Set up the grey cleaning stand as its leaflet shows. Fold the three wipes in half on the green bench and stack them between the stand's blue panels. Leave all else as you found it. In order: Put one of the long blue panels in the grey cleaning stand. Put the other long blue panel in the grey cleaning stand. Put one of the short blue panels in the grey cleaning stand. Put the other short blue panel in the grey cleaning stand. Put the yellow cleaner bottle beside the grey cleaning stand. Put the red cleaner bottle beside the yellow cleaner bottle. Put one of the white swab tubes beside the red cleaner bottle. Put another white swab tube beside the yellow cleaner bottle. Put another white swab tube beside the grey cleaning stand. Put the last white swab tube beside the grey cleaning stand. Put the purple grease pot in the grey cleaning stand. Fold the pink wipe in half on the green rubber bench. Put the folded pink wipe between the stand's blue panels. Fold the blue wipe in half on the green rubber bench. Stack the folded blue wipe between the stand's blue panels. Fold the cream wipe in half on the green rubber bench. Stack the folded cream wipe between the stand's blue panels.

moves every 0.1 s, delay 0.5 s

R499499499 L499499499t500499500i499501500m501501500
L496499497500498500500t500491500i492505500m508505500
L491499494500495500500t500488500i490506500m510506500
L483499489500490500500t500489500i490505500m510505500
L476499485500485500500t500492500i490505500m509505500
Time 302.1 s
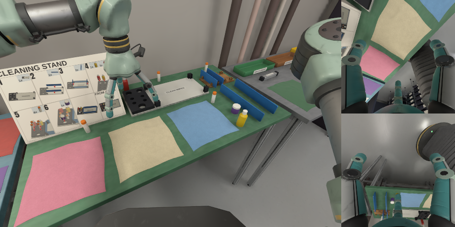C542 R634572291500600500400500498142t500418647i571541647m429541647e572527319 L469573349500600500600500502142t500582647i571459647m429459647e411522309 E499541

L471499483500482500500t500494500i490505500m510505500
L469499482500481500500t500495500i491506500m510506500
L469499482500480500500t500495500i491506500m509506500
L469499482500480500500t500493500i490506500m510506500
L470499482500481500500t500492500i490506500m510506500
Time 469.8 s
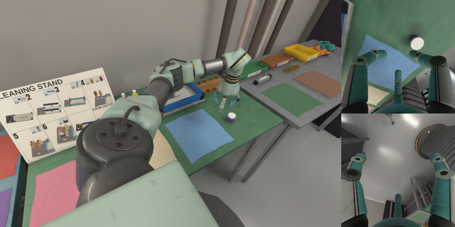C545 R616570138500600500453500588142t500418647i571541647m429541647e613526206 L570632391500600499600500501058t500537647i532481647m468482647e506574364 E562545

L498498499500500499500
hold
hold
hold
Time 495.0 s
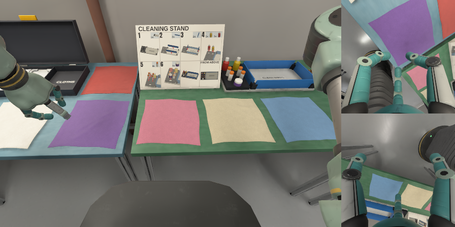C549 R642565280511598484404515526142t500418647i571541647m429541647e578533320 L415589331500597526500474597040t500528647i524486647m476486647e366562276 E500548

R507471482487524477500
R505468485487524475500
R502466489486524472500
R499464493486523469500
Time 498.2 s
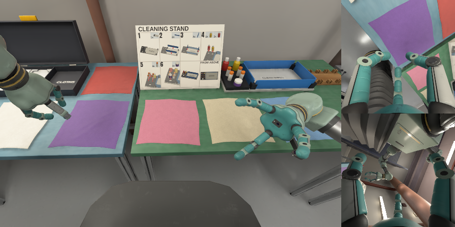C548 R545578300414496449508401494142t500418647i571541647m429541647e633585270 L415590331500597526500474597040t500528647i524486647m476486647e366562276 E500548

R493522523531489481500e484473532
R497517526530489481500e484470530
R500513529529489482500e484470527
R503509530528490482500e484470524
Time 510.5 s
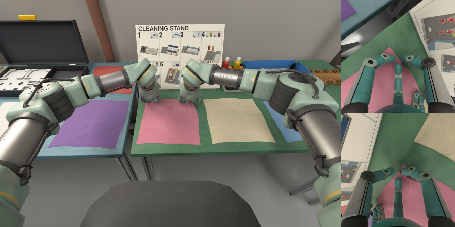C549 R522630387501591542497542409012t500485644i511506644m489506644e577565321 L480630389501590543503457590015t500517645i513492644m488493644e424571320 E500548

L500498498
L500496498t500502501
L500493499
Rm498501501 L500491499i502499501m497498501
L500490499i501499500m499500500
Ri502501501m497502501
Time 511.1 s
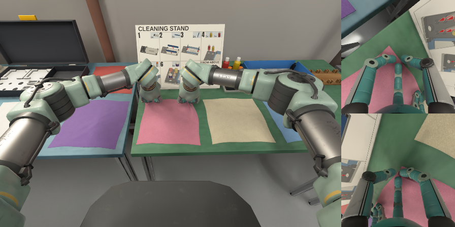C549 R522630387501591542497542409015t500483646i513507646m487507646e577565321 L480630388501590543503457590014t500516646i512493646m488493646e424571320 E500548

hold
Ri503502501 L500498499
Rm497502501 Li499500500
hold
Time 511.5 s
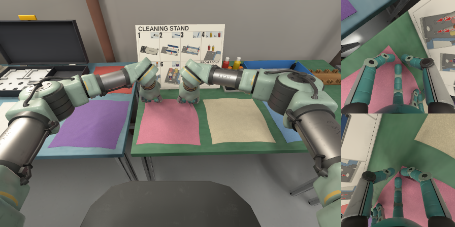C549 R522630387501591542497542409016t500483646i514508646m487508646e577565321 L480628388501591542503458590018t500517646i515492647m485491647e424570320 E500548

Lt500505500i503498500m497498500
L499497500500501499500t500511500i509495500m491494500
Rm497502502 L498496500i509495500
Ri502502502 L496495501m494496500
L495496501500500499500
L495497502
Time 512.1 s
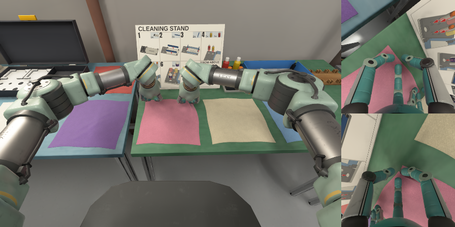C549 R522630387501591542497542409018t500483646i515508646m486508646e577565321 L480627388501590543503457590018t500517646i515491647m485492647e424569320 E500548

L496499501
L497500500
L499501500
Ri503502501 L499502499
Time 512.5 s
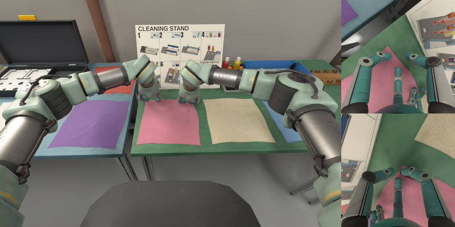C549 R522630387501591542497542409018t500483646i515508647m485508647e577565321 L479626389502590542504457590039t500528646i524486647m476486647e422569320 E500548

L500504499
L500505499
L500505499
L500504499
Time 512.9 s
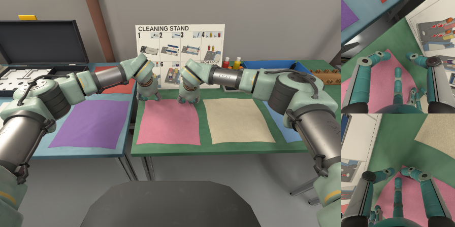C549 R522630387501591542497542409018t500483646i514508647m485508647e577565321 L478626390503591542503458590039t500528646i524486647m476486647e422569320 E500548

L500503498
hold
hold
L500501499
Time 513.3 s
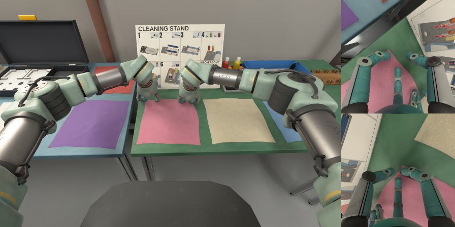C549 R522630387501591542497542409018t500483646i515508647m485508647e577565321 L478628390503591542503458591039t500528646i524486647m476486647e422570320 E500548

Ri502502500
Li501499501
Rt500504500i497499500m503499500 L501501499t500496500i497501501m503502500
R499501498i496498500m504498500 L502502499m504502500
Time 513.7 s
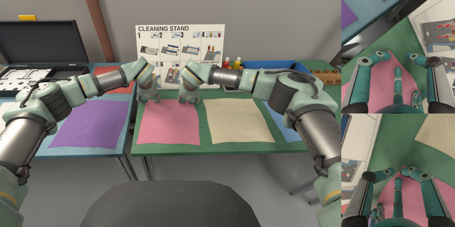C549 R522630387501591542497542409019t500483646i515509647m485508647e577565321 L478629390503590542503457590039t500528646i524487646m476486646e422571320 E500548

R498501498t500505500m505498500 L503502498t500495500i496502500m504502500
R497502498t500505500i495497500m505498500 L504503498t500496500i495502500m504502500
R497502498t500505500m505498500 L505504497t500496500i495502500m504502500
R497502498t500505500i495498500m505498500 L505503497t500496500i495501500m504502500
Rt500505500i494498500m505498500 L505503497t500496500i494500500m504502500
R498501499t500505500i493499499m506498499 L505503497t500496500i494500500m504502500
Rt500505500i492499499m506498499 L506503497t500496500i494500500m504502500
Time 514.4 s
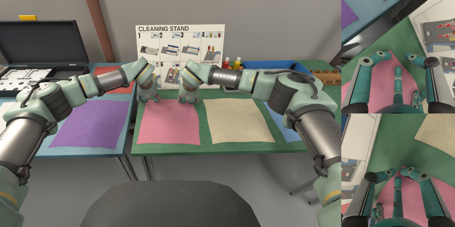C549 R521630387501591542497542409011t500487646i513507647m488506647e577565322 L478629390502591542503458590032t500523646i523489647m479488647e423571320 E500548

Rt500506500i496501499m507497499 L506503497t500496500i494500500m504502500
L506503497t500496500i493499500m503502501
Rt500506496i489497495m509496495 L505503497t500496500i493499500m503502501
Rt500514492i480491489m517491489 L505503497t500496500i493499500m503502501
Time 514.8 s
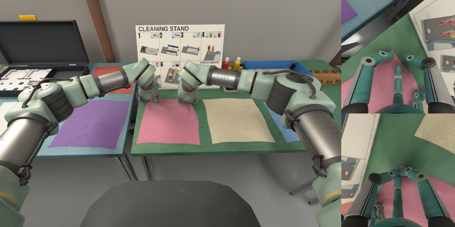C548 R520630387502591542497542409002t500493647i511503648m492504648e576565322 L480630389503590543503457590022t500518646i520493647m484491646e423571321 E500548

Rt500519488i473487483m523486483 L504503497t500496500i493499500m503502501
Rt500520488i474488483m525486482 L504503497t500495500i494499500m503502501
Lt500495500i493500500m503503500
R501502499m523485482 Lt500495500i497497500m504503500
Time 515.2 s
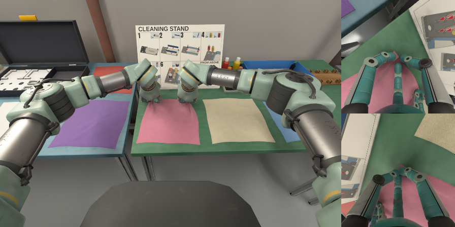C548 R520630387502591542497542409000t500495649i511504649m494504649e576565322 L481630389503590543503457590011t500513646i516495647m490494646e424572321 E500548

Ri476488483 Lt500494499m505503500
Lt500493499i497497499
Lt500494497i490500497m505503497
Lt500488493i481505492m513508491
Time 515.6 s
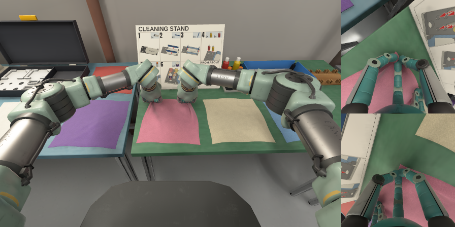C548 R520630387501591542497542409000t500495648i507502648m496504648e576565322 L482630388503590543503457590002t500508647i513498647m494496647e424572321 E500548

Lt500482489i474510486m520513485
Lt500480488i473511484m522514483
hold
hold
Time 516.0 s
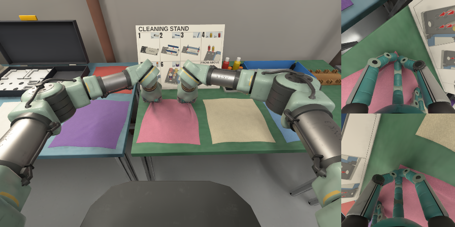C548 R520630387501591542497543410000t500495648i507502648m496504648e576565322 L482630388503590543503457590001t500507648i513497648m496497648e424572321 E500548

Li474510484
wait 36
R501501499 L501502499
R501499499 L501500499
R501496499 L501497499
R501492499 L501493499
R501489498 L501490498
R500486496 L500487496
R500486493 L500486493500500501500
R500486492 L499486492
R500488492 L500488492
